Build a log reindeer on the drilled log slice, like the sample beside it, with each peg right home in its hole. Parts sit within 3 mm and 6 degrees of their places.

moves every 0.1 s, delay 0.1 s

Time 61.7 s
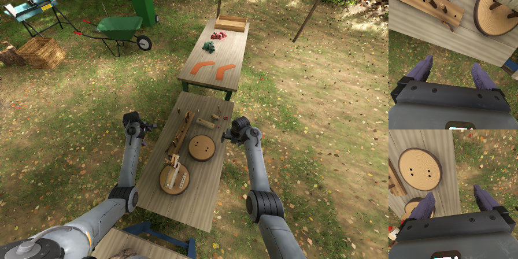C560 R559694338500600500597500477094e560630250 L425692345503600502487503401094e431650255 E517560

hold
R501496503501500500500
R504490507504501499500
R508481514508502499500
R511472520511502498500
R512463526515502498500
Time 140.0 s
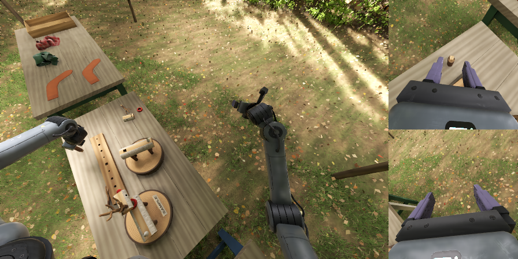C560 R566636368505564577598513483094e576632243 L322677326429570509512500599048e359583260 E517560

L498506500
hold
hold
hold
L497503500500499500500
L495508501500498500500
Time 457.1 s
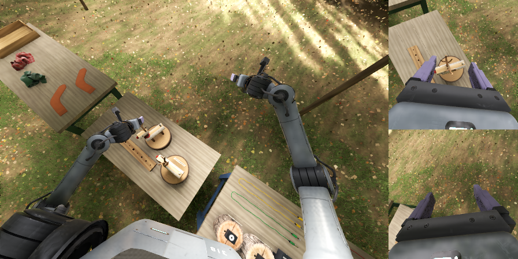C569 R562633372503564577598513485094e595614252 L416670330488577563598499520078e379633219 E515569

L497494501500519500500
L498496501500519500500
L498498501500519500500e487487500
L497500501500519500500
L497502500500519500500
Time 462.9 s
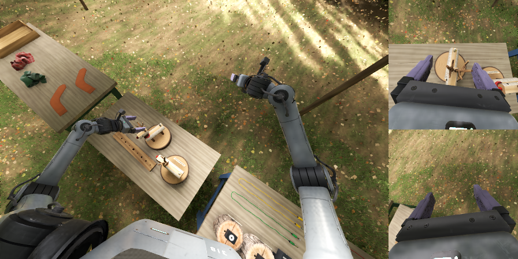C569 R562633372503564577598513485094e595614252 L412696337547577543568500426094e371623236 E515569

L497500503
hold
L501500499
L501500498
L502500497
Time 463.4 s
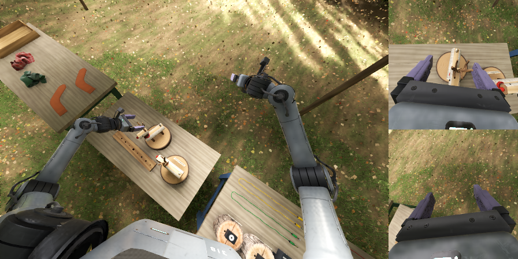C569 R562633372503564577598513485094e595614252 L411696338547577543568500426094e371623236 E515569

L503500497
L503500497
L502500497
L502499497
L502495495
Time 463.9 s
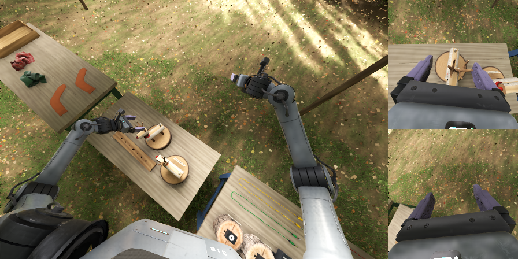C569 R562633372503564577598513485094e595614252 L412696336547577543568500426094e370623234 E515569

L502491493e498499491
L500486491
L498481490
L494475489
L493470488
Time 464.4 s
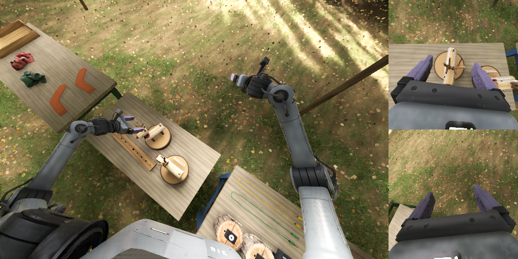C569 R562633372503564577598513485094e595614252 L412688331547577544568500427094e367619229 E515569

L491466489e489486487
L489465490e491488488
L491473492e494490491
L495484496
L498493499
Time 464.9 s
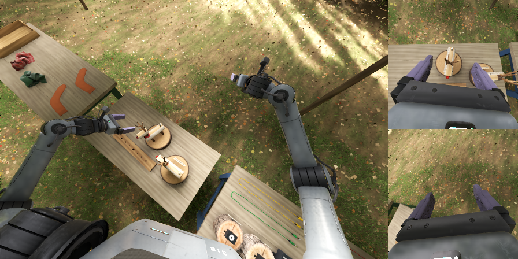C569 R562633372503564577598513485094e595614252 L407672326547577544568500427094e363613223 E515569

L499498499
hold
hold
hold
hold
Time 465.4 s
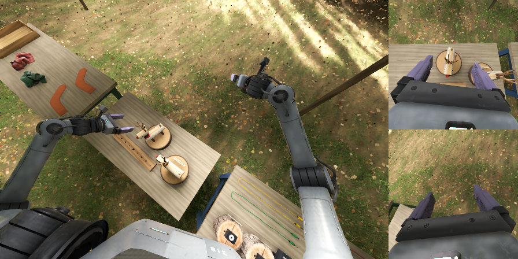C569 R562634372503564577598513485094e595614252 L407671326547577543568500426094e362613223 E515569

hold
hold
hold
hold
hold
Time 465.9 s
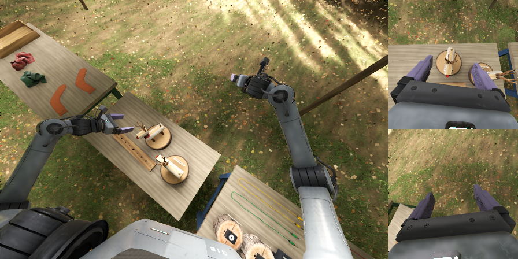C569 R562634372503564577598513485094e595614252 L407671326547577543568500426094e362613223 E515569

done
